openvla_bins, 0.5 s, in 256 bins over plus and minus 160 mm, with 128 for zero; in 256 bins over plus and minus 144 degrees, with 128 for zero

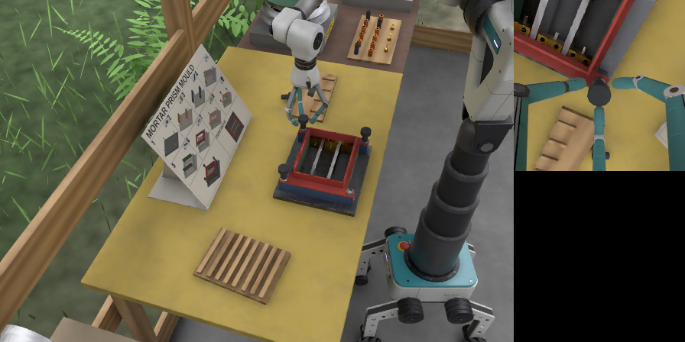R 142 -160 1560, 4 66 75, -93 -24 27, 41, tips 0 -27 199, 23 13 199, -24 13 200. Base. Camera 1166, -4 -67 -74

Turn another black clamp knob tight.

128 128 127 126 98 94 49 128 131 128 125 126 128 132 126 128 128 128 128
